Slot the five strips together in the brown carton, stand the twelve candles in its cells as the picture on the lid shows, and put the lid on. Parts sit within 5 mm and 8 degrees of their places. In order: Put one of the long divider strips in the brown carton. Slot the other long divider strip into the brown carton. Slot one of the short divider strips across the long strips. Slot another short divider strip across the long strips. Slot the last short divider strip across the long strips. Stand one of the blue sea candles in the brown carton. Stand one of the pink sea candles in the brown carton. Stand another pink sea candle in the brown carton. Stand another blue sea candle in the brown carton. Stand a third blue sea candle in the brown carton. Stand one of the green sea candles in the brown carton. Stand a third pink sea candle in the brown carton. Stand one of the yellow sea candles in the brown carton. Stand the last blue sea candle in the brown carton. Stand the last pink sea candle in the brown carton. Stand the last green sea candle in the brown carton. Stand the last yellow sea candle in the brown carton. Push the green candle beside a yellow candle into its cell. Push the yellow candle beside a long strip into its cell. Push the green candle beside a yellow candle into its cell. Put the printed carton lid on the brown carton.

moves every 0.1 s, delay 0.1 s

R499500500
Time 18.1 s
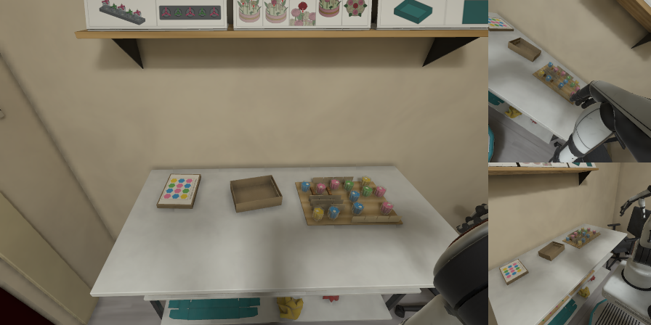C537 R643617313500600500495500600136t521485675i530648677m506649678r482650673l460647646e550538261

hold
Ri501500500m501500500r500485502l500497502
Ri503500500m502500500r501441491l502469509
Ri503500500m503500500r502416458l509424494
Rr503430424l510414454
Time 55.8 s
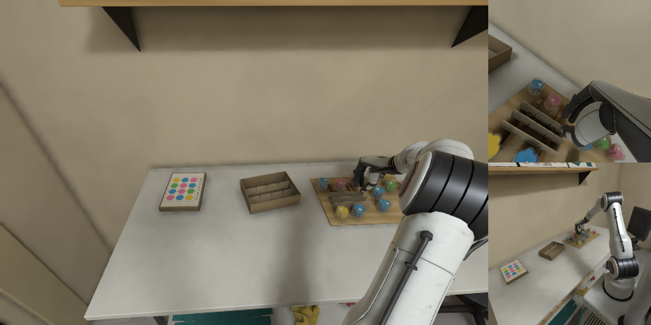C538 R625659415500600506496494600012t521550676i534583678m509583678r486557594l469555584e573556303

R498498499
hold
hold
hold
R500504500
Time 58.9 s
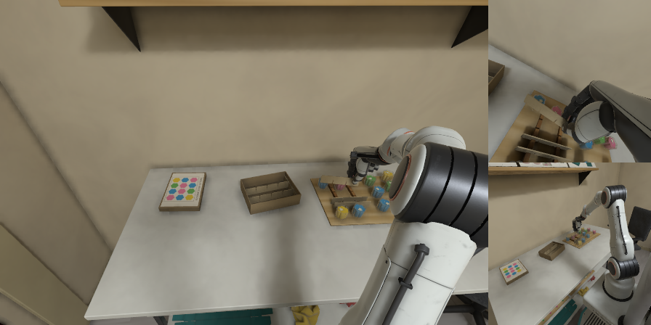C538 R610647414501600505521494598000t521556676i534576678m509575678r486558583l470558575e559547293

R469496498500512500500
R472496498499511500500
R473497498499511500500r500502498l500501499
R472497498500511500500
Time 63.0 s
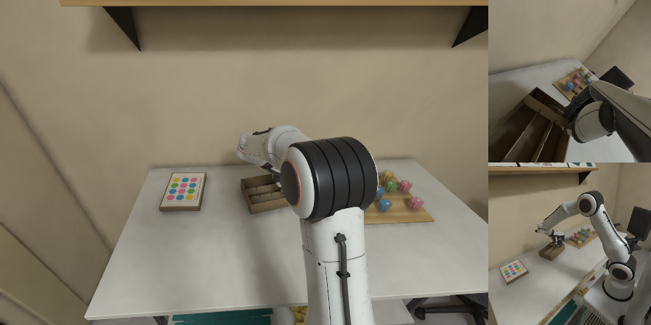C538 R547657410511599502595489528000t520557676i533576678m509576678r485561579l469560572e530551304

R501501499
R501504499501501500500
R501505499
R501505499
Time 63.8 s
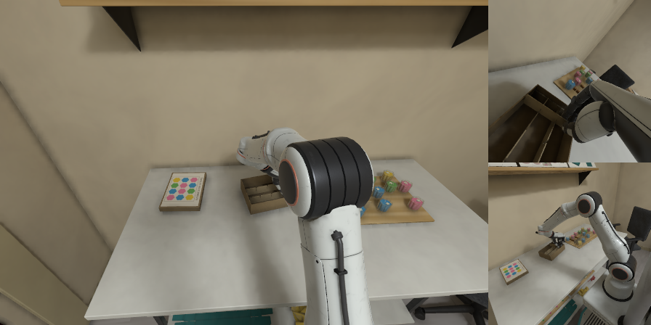C538 R547661410511599503596489527000t520557676i533576678m509576678r485561579l469560572e529552306

R501505499
R501504499
R501504499
R500505499
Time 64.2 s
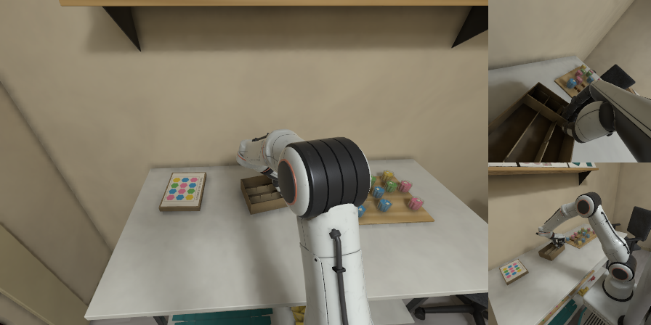C538 R547664410511599503596489527000t520557676i533576678m509576678r485561579l469560572e529552307

R500505500
R500505500
R501504499
R501504499
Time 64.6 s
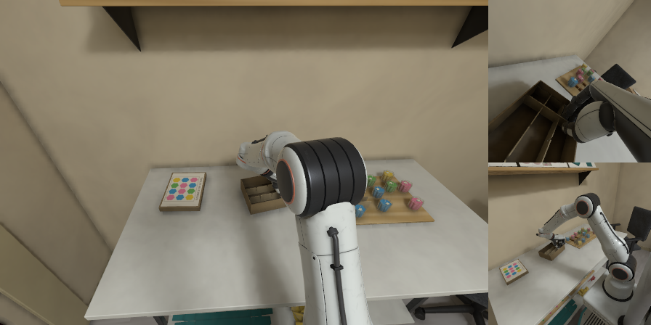C538 R547666410511599503596489527000t520557676i533576678m509576678r485561579l469560572e529553308

hold
hold
hold
R500500499t500507497i499497499m500496498
Rt500503499i500499500m500498499
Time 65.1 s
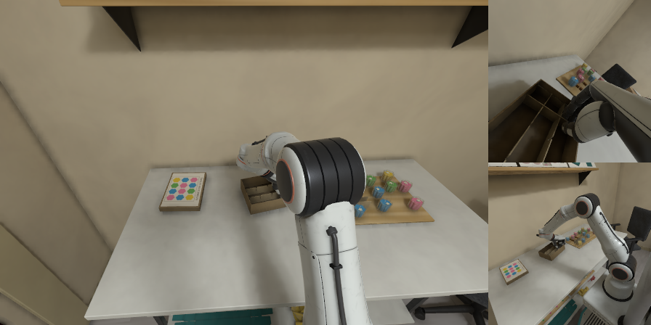C538 R547667410511599503596489527000t520557676i533576678m509576678r485561579l469560572e529553308

Rt500499500i500501500m500501500
R501498499
R501489499t500498500i500502500m500502500
R502478499t500498500i500502500m500502500
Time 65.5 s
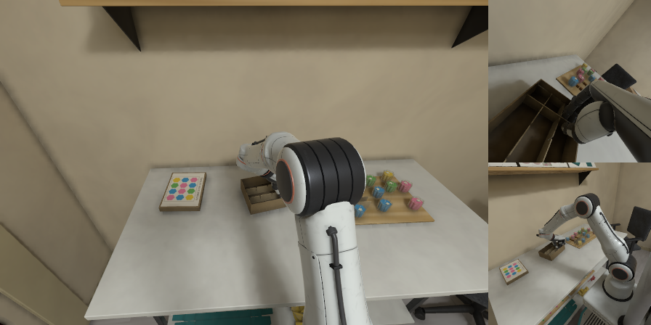C538 R547666410511599503596489527001t520555676i534577678m509577678r485561579l469560572e529553307

R505471499500495501500t500496500i500504500m500504500
R511472498500489501500t500496500i500505500m500505500r500498506l501497504
R522479498500485501500t501497500r500498505l500498504
R530486498500483501500t501498500r500497510l500498506
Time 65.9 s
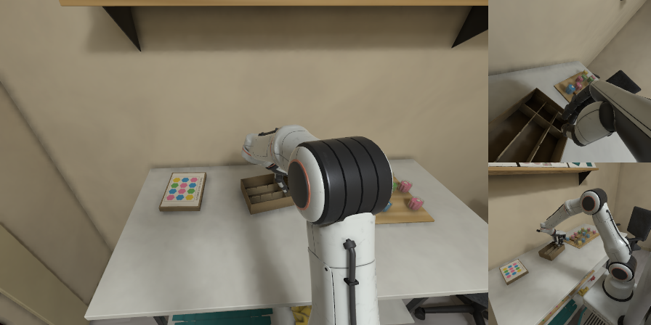C538 R552655410510599504591490541010t520551676i534582678m509582678r486559584l469558576e533547298

R533491497500483501500
R533493497500483500500r500500505l502497505
R533495497500482500500r500500503l502498504
R532496497500482500500r500500503l501499504
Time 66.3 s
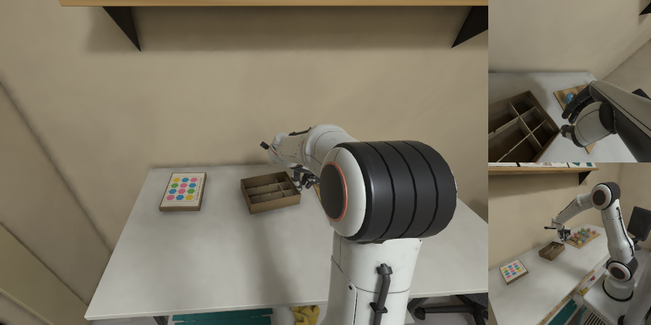C538 R566652409507600505576491564012t521550676i534583678m509583678r486558591l470555582e540543289

R531496497501482501500r500500503
R530497498501483501500r500500502l500500502
R528498498500484500500
R525499498500485500500
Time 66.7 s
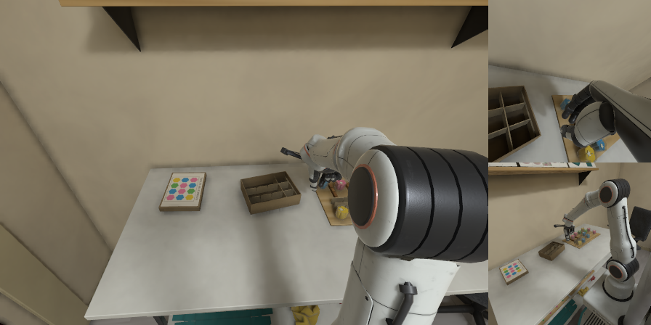C538 R578651409505600506557493582012t521550676i534583678m509583678r486557594l470555584e545541285

R523498498501487501500
R521498498501490501500
R519499498500491500500
R517500498500491500500
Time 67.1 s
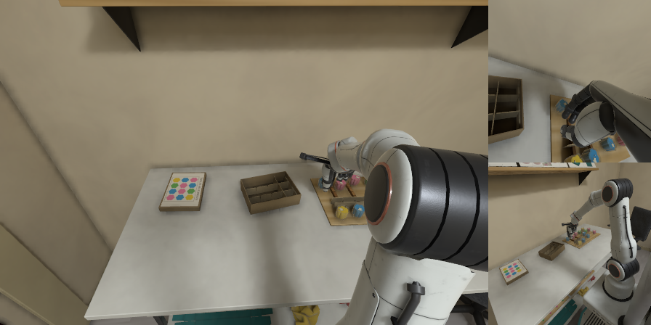C538 R587651408503600506541493591012t521550676i534583678m509583678r486557594l470555584e548542285

R517500498500490500500
R517500499500490500500
R517500499500491500500
R517500498500491500500
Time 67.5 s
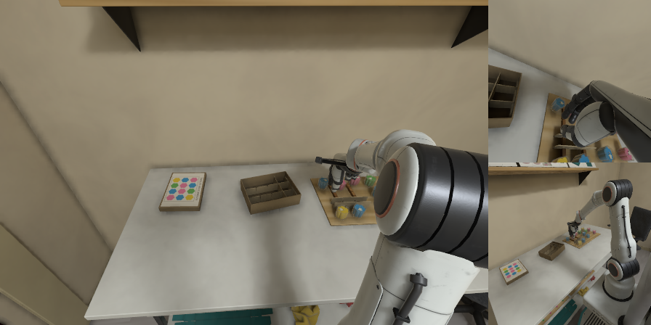C538 R594651408502600506528494596012t521550676i534583678m509583678r486557594l470555584e552543286

R520500498500489500500
R523502498500488500500
R526503499500486500500
R530506498500484500500
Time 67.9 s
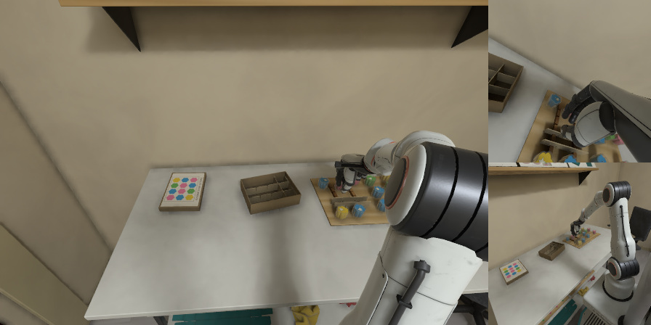C538 R604652408501600506509494599012t521550676i534583678m509583678r486557594l470555584e558545290

R527510498500486501500
R516514498500492501500
R506514499500497500500
R501507499
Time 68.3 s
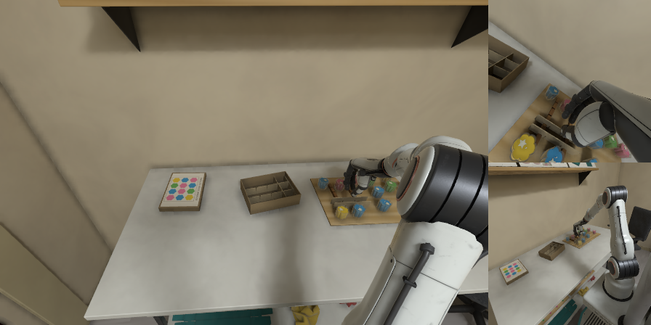C538 R612658407499600505495495600012t521550676i534583678m509583678r486557594l470555584e566550296

hold
hold
hold
R499499499
R498499499
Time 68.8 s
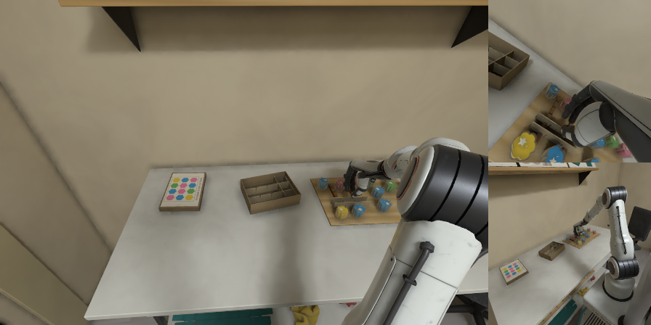C538 R612658407500600505495494600012t521550676i534583678m509583678r486557594l470555584e566550296

hold
hold
hold
R501505500500499500500
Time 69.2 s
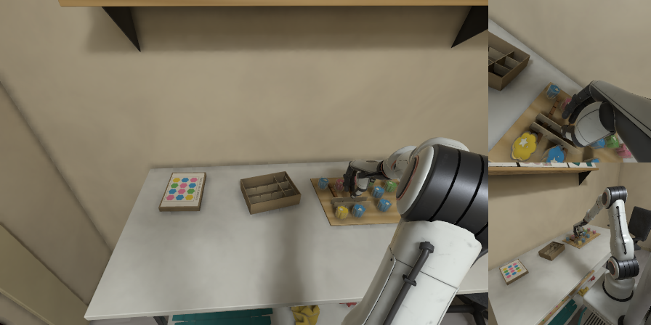C538 R612658407500600505495495600012t521550676i534583678m509583678r486557594l470555584e565549296

R501511501
R501513501
R500511500
R499509498
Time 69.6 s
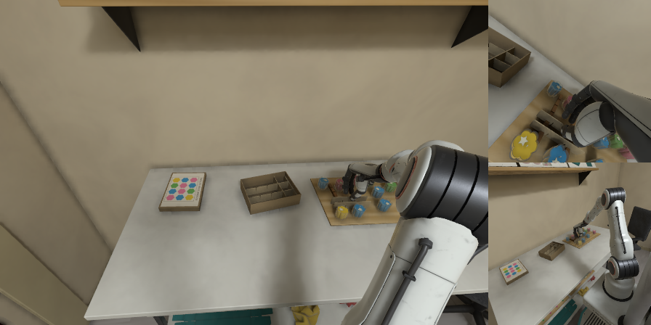C538 R612664408500600505494495600012t521550676i534583678m509583678r486557594l470555584e567551298

R499506498
hold
hold
hold
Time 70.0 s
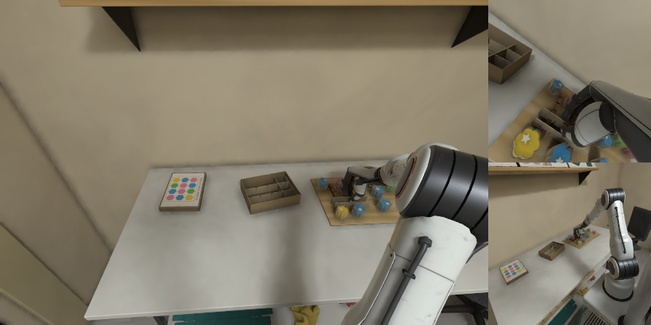C538 R612666408500600505494495600012t521550676i534583678m509583678r486557594l470555584e568552298

R499499500t500504500i500495500m500494500
R499500499500500499500
R500500498t500504500i500495500m500494500
R500499497t500499500i500495500m500495499
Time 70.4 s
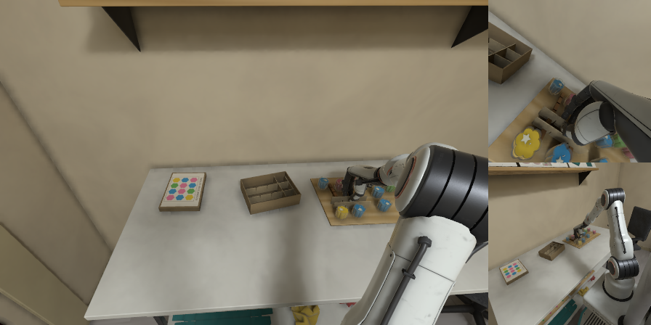C538 R612666408500600505494495600003t521553677i534578678m509577678r486557594l470555584e567552298

Ri500495500
R499498499t500504499i500498499m500498499r500500499l501501499
R499488499t501509498i499498499m500497499r500500496l501501497
R499477499t501512497i499498498m500496498l501501496
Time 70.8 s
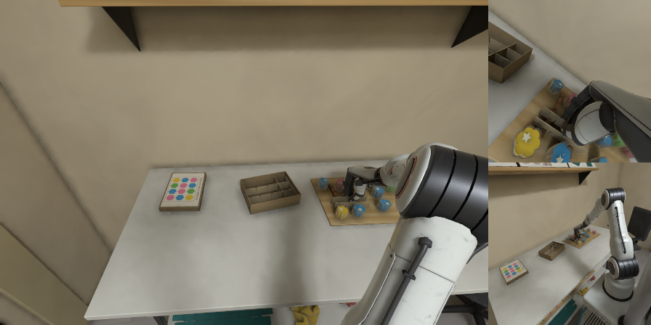C538 R612664407500600505494495600000t521554676i534575678m509574678r486557593l470556583e567551297

R499468499500502500500t501509498i499496499r500500496l501501496
R496465499500505500500i499495498m499495498r500500496l501501496
R483470502500509500500t500508498r500500496
R469479504500512500500r500501496l500501497
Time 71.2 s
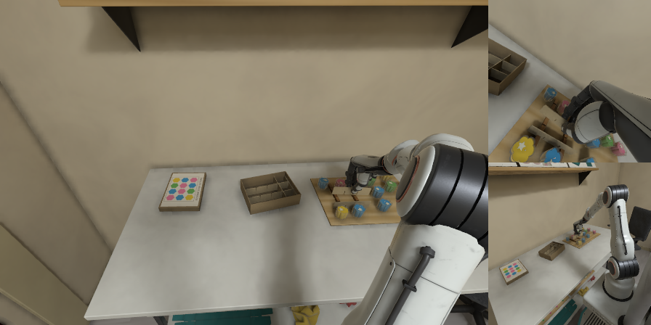C538 R609650408500600506502494600000t521555676i533575678m509574678r486557587l470557578e561547292

R464487504500513500500r500501496l500501497
R467492504499512500500
R468494504499512500500m500495497r500501496l500501497
R470495504500511500500
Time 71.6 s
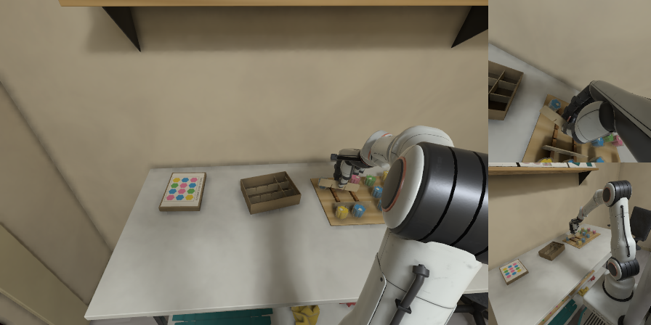C538 R596647410501600505519495598000t521555676i533575677m508574678r486558584l470558575e554543288

R471496503500511500500
R472497503500511500500i499496499r499502498l500501499
R472497503500511500500
R472498504500511500500
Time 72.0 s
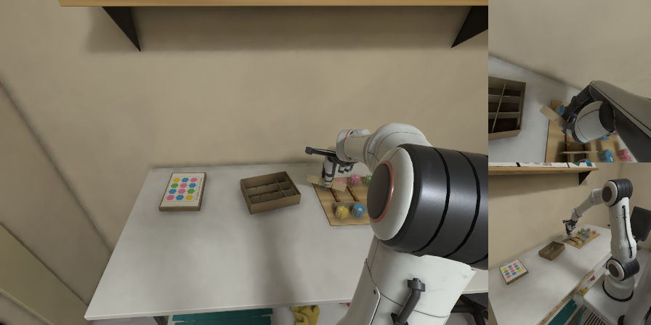C538 R582645412502600505538495592000t521555677i533575678m509574677r486560580l469560573e547541285

R472498504500511500500
R468498504500513500500
R462498505500516500500
R458499506499517500500
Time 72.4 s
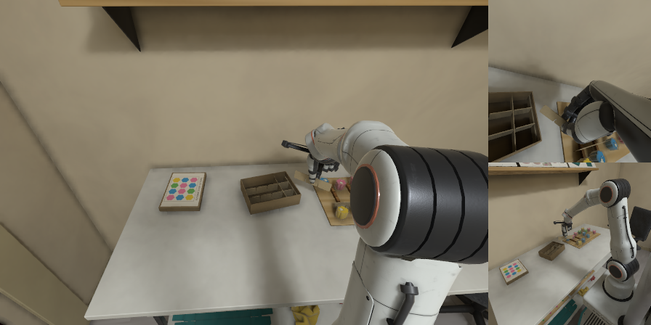C538 R568645414503600505556495583000t521555677i533575678m509574677r485560580l469560573e543542286

R456500506499517500500
R454502506499518500500
R455502505499518500500
R453504506499518500500
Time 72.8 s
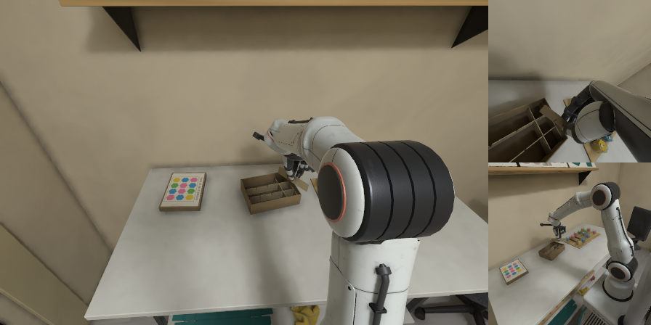C538 R549645417504600503576494564000t521555677i533575678m509574677r485560580l469560573e536545294

R453507506499517500500
R461511504499513501500
R475513502499508501500
R488510501499505501500
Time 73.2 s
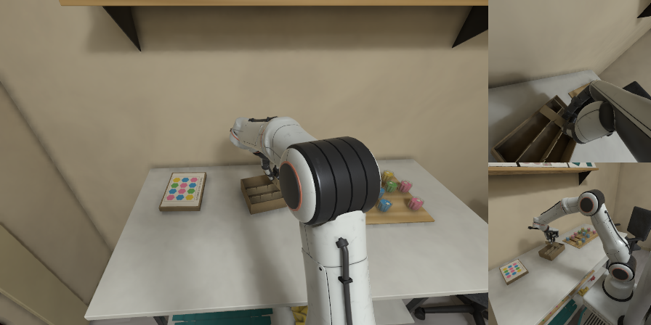C538 R532649419506600502588494547000t521555677i533575678m509574677r485560580l469560573e528551303

hold
R501500499
hold
hold
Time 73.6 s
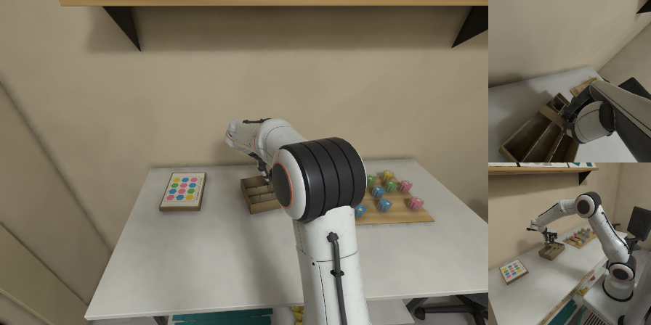C538 R531650419505600502589495546000t521555677i533575678m509574677r485560580l469560573e527551305

hold
hold
R502499499
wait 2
R501500499500499500500
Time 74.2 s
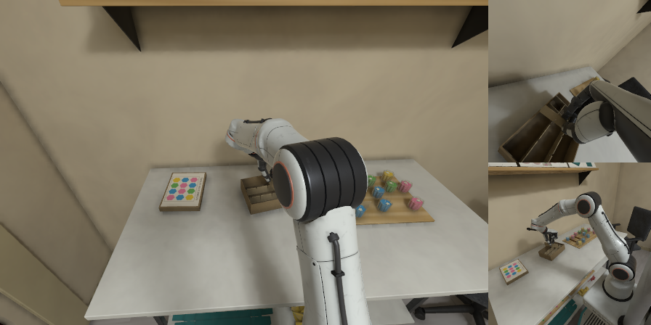C538 R531650419505600502589495546000t521555677i533575678m509574677r485560580l469560573e527551305

R503502497501497499500
R505504494501495498500
R504504495
R501503497
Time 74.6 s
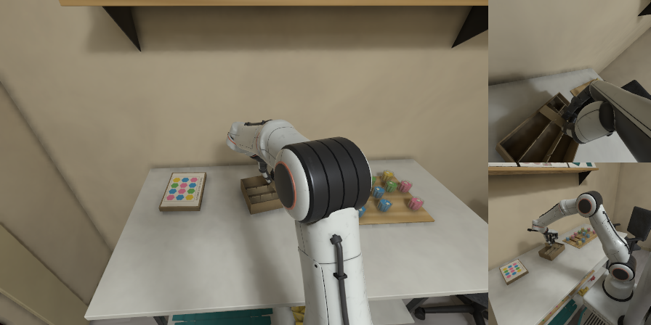C538 R532652418506600502587493550000t521555677i533575678m509574677r485560580l469560573e528550303

R500505499
R500507499
R501507499500506500500
R500506499500511500500
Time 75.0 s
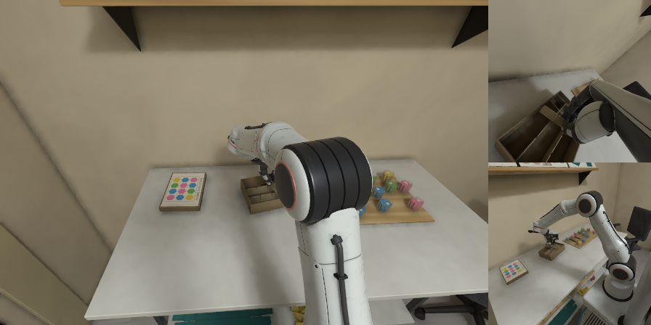C538 R533654418507600502587493549000t521555677i533575678m509573677r485560580l469560573e527551305

R499506499500513500500
R500504498500513500500
R500502499500508500500
hold
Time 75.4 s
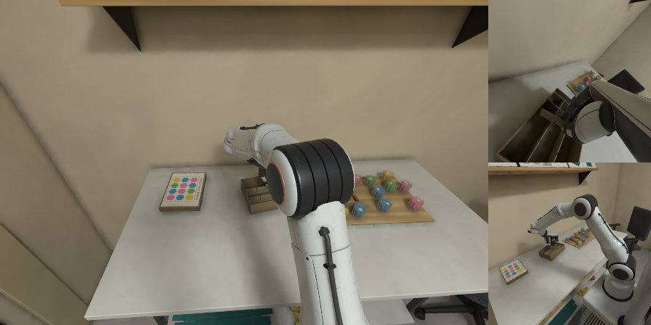C538 R532657418507600501594493532000t521555677i533574678m509574677r485560580l469560573e525555310

R501499499
hold
hold
R501496499505498501500
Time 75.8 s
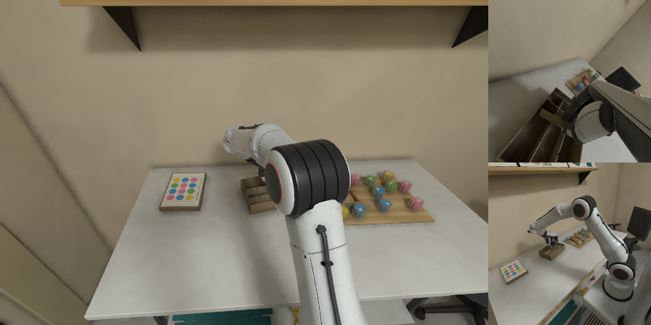C538 R532657418507600501595493532000t521555677i533574678m509574677r485560580l469560573e525555310

R501493498510496502500
R500492497513496502500
R500492497512495502500t500510497i500497499m500497499r500501499
R500490498507492501500
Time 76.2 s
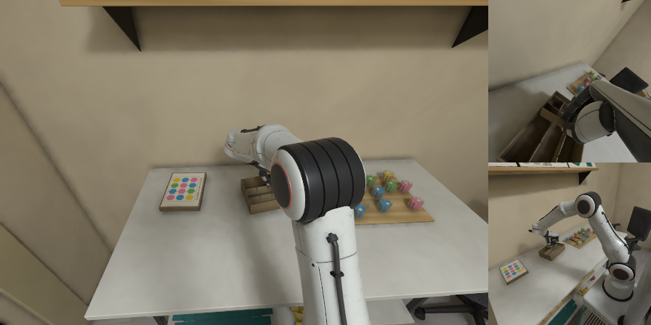C538 R532655418504599515593490535000t521555677i533574678m509573677r485560580l469560573e527549301

R501489499503489501500
R501493499
R502497499500498500500
hold
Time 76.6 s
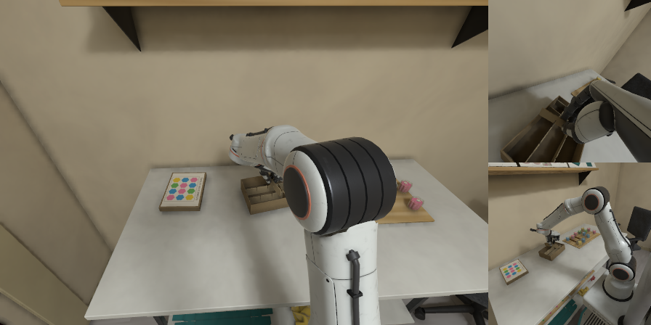C538 R532651418501598520589490545000t521555677i534574678m509574677r486561580l469560573e529547297

hold
R502499500496501501500
R502500501492502502500
R501502501493501502500
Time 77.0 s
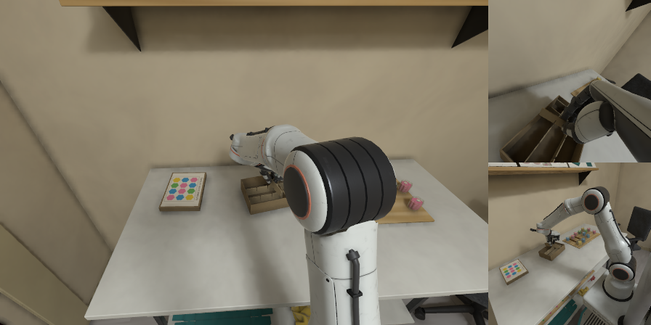C538 R532651418501599516589492545000t521555677i534574678m509574677r486561580l469560573e529548299

R500503500
R501504499
R501506499500501500500
R500507499500506500500
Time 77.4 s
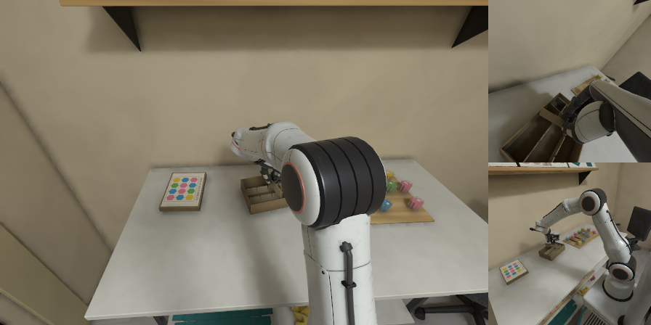C538 R532653418500599511589495545000t521555677i534574678m509574677r486561580l469560573e529549301

R500506499501511500500
R500504499500513499500
R500504498500512500500
R500502499500508500500
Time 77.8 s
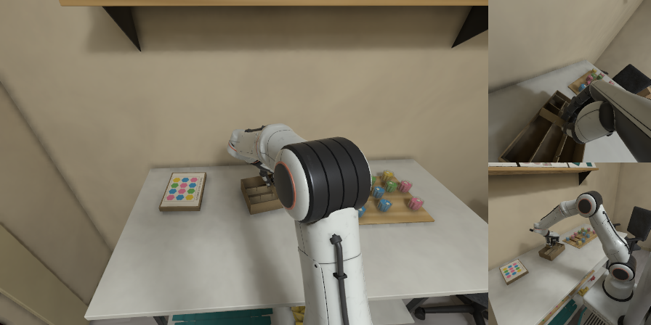C538 R532656418502599512595495530000t521555677i534574678m509574677r486561580l469560573e526552306

hold
hold
hold
R500500499
R500502499501499500500
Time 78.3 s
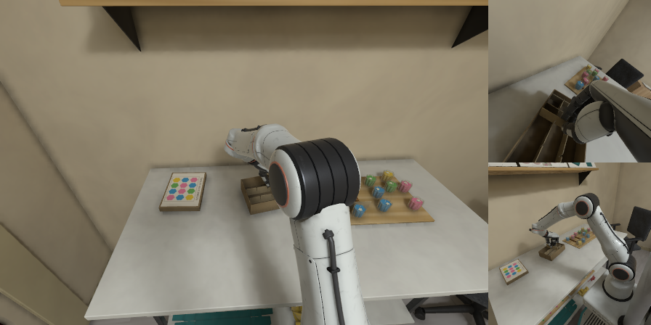C538 R532657418503599511597495525000t521555677i534574678m509574677r486561580l469560573e526553306

R501504498503498501500
R501505497504497501500
R500504498
R500504499
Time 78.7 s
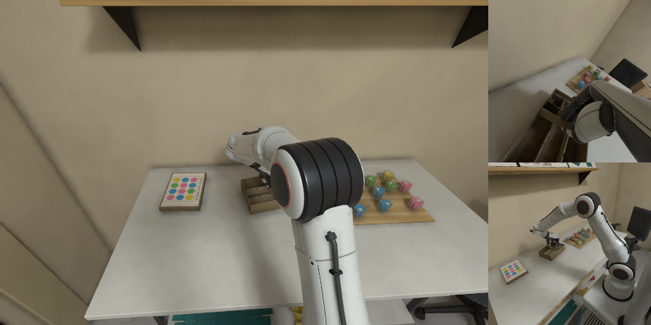C538 R532659418501599515596494528000t521555677i534574678m509574677r486561580l469560573e526552305

R501505499
R501505499
R501504499
R500504499
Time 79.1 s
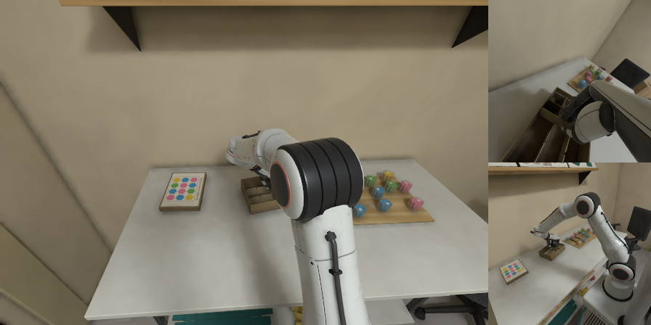C538 R532661418501599515596494528000t521555677i534574678m509574677r486561580l469560573e526552306

R500505499
R501505499
R501505499
R501505499
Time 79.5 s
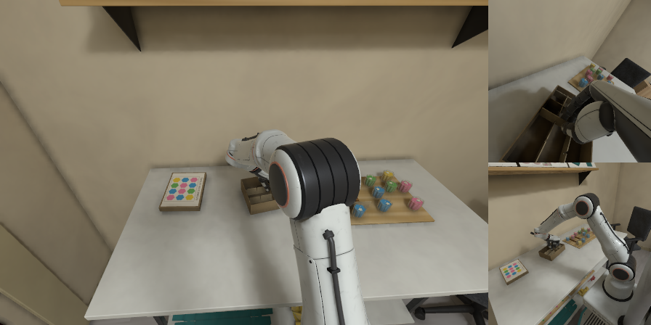C538 R532664418501599515596494528000t521555677i534574678m509574677r486561580l469560573e526553307

R500505499
R500504499
R501503499
hold
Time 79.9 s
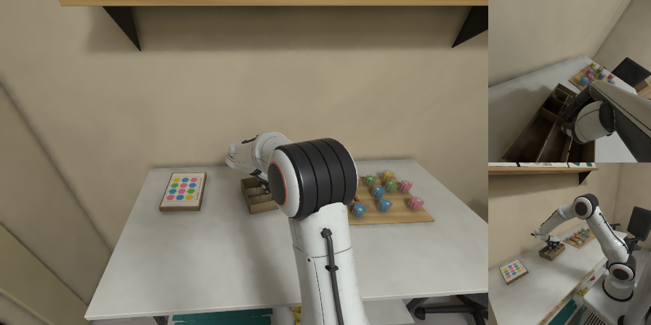C538 R532666418501599515596494528000t521555677i534574678m509574677r486561580l469560573e526553308

Rt501510497i499498499m499496498
hold
hold
hold
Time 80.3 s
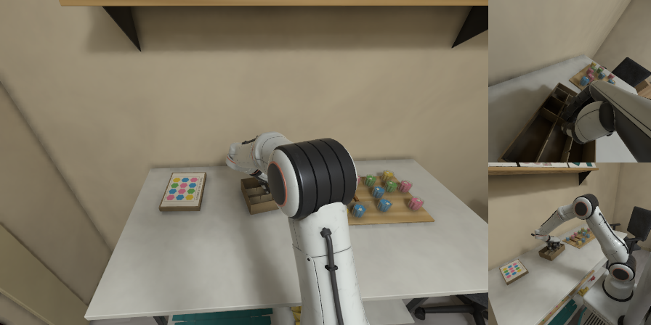C538 R532666418501599515596494528000t521555677i534575678m509574677r486561580l469560573e526553308

R500500500t501508497
Rt500503499i500499499m500498499
Rt500499500i500501500m500501500
R501497499t500499500
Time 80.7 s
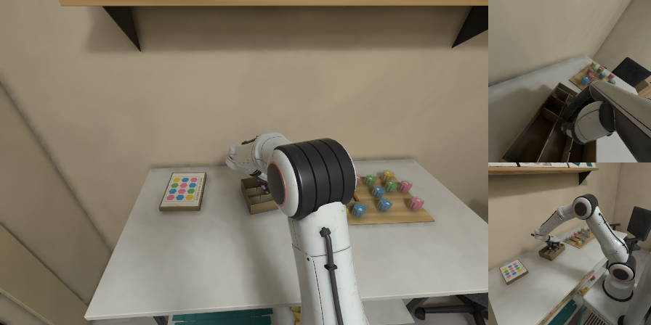C538 R532667418501599515596494528000t521554677i534576678m509574677r486561580l469560573e526554308

R501487499t500498500i500502500m500502500
R502477499t500498500i500503500m500503500
R506473498500497500500t500496500i500505500m500505500r500500501l500500501
R514476496499492500500i500505500m500507500r500498506l500500504
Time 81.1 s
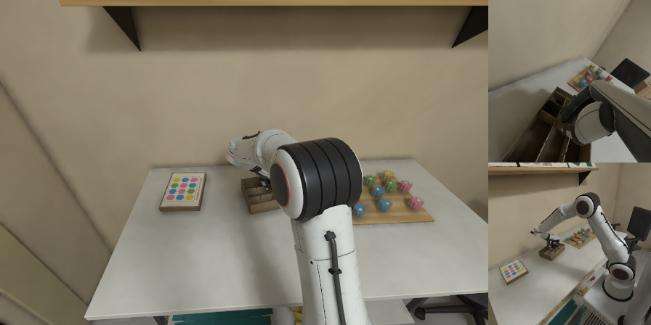C538 R533659418501599515595494530006t521552677i534579678m509578677r486561580l469560573e527551304

R530481494498487500500t500498500i500504500r500498505l501497507
R543486492498484499500r500498509l502495506
R548490491499482499500r500498507l501497506
R547493491499482499500r500499507l501498504
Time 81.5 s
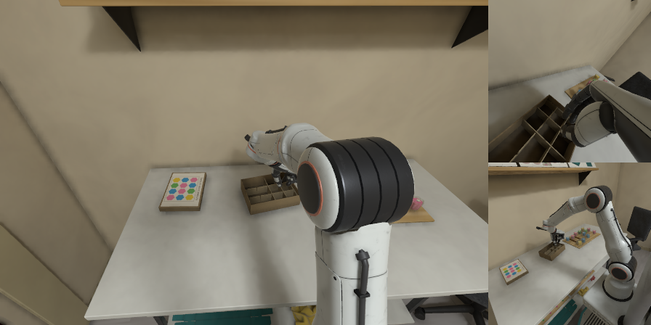C538 R549653415499599512586495551012t521549677i534583678m509583677r486558589l470555581e535545294

R548495490499481499500r500500503
R545496491499482499500r500500502l500500502
R543496491499483498500l500501502
R542497491499483498500
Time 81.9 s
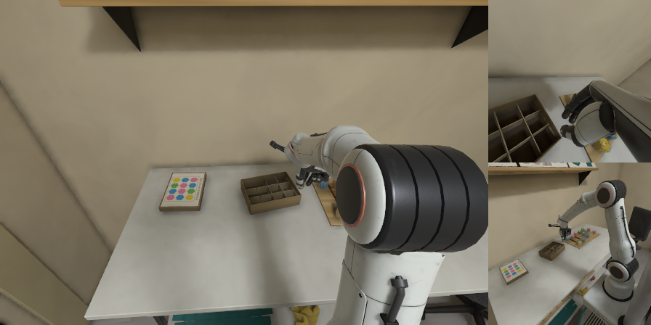C538 R569651411497600509567495574012t521549677i534583678m509583677r486557593l469555584e543542286

R535498493500485499500r500500501
R529498494500488499500
R526498494500489498500
R525498495500490498500
